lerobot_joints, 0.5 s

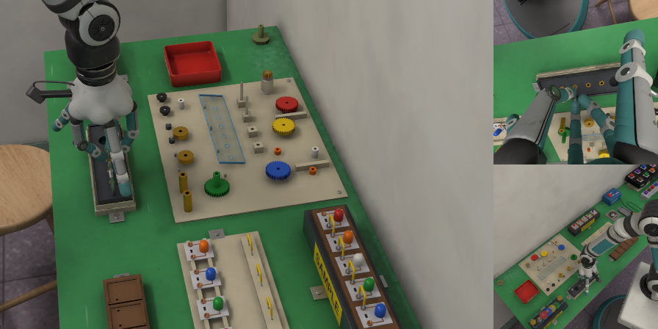R joints -4 15 139 0 26 -4, 403 26 64, 0 0 -100, 99 14 0, 9, tips 0 -12 147, 102 -34 138, 8 9 147, -8 11 147, -108 -35 134. Torso joints 668. Base. Camera 64 -922 904, 41 63 -66, 85 -53 1
{"j1.pos": -4.2, "j2.pos": 15.2, "j3.pos": 138.6, "j4.pos": 0.3, "j5.pos": 26.3, "j6.pos": -4.0, "grip.pos": 6, "thumb_x.pos": 0.0, "thumb_y.pos": -12.1, "thumb_z.pos": 147.0, "index_x.pos": 102.4, "index_y.pos": -33.7, "index_z.pos": 138.1, "middle_x.pos": 7.7, "middle_y.pos": 8.9, "middle_z.pos": 146.8, "ring_x.pos": -8.3, "ring_y.pos": 10.6, "ring_z.pos": 147.3, "little_x.pos": -107.7, "little_y.pos": -34.6, "little_z.pos": 134.0, "t1.pos": 667.9, "forward.pos": 0.0, "left.pos": 0.0, "turn_left.pos": 0.0}

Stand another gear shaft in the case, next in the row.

{"j1.pos": -3.9, "j2.pos": 14.7, "j3.pos": 129.3, "j4.pos": 0.3, "j5.pos": 36.1, "j6.pos": -4.2, "grip.pos": 10, "thumb_x.pos": 0.0, "thumb_y.pos": -15.8, "thumb_z.pos": 147.0, "index_x.pos": 112.5, "index_y.pos": -36.5, "index_z.pos": 129.6, "middle_x.pos": 9.8, "middle_y.pos": 12.6, "middle_z.pos": 146.9, "ring_x.pos": -9.8, "ring_y.pos": 12.8, "ring_z.pos": 147.5, "little_x.pos": -110.7, "little_y.pos": -35.8, "little_z.pos": 131.0, "t1.pos": 667.9, "forward.pos": 0.0, "left.pos": 0.0, "turn_left.pos": 0.0}
